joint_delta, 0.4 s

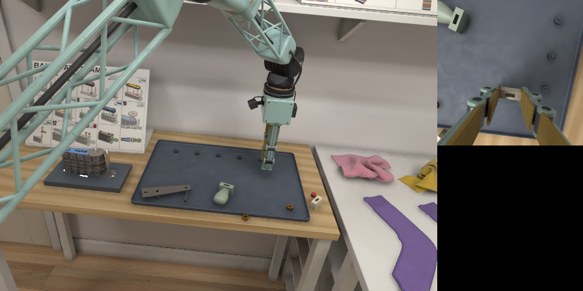R joints 35 50 75 0 54 55, 801 -547 64, 2 -1 -100, 100 0 2, 41. Torso joints 23. Base. Camera -104 -395 644, 86 1 -52, 6 -100 8

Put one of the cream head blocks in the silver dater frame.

R456438610502463542491 B500500500
